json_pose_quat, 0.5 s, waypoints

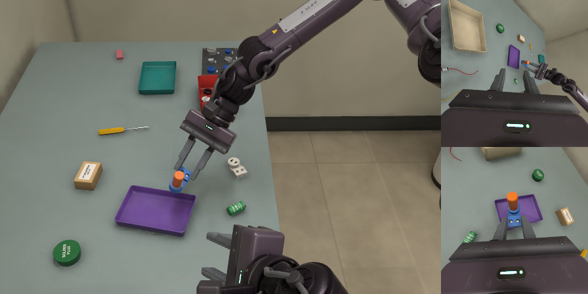R 475 -425 909, 58 37 -72, 76 -57 32, 29. L 473 -88 1070, 37 -75 -55, -27 -65 71, 38. Camera 533 277 1606, -14 -73 -67, -98 19 0
{"right": {"position": [0.475, -0.425, 0.909], "rotation": [0.018, -0.803, -0.464, -0.373], "gripper": 0.029}, "left": {"position": [0.473, -0.088, 1.070], "rotation": [0.414, 0.880, -0.045, 0.230], "gripper": 0.038}}

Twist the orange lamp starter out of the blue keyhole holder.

{"right": {"position": [0.496, -0.297, 0.937], "rotation": [-0.141, -0.738, -0.554, -0.358], "gripper": 0.000}, "left": {"position": [0.492, -0.124, 1.025], "rotation": [0.410, 0.904, 0.064, 0.098]}}
